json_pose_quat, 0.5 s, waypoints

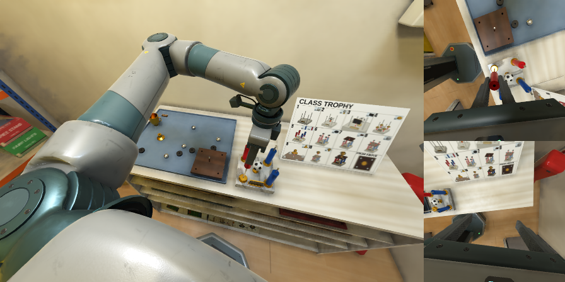R 527 -373 355, 0 0 -100, 0 -100 0, 128. L 432 46 198, 0 0 -100, 100 9 0, 24. Head 28 49. Camera 124 35 603, 58 31 -75, 47 -88 0
{"right": {"position": [0.527, -0.373, 0.355], "rotation": [0.000, -1.000, 0.000, 0.001], "gripper": 0.128}, "left": {"position": [0.432, 0.046, 0.198], "rotation": [0.001, 0.675, 0.737, 0.001], "gripper": 0.024}, "head": [0.485, 0.850]}

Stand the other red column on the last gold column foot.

{"left": {"position": [0.432, 0.046, 0.116], "gripper": 0.000}}
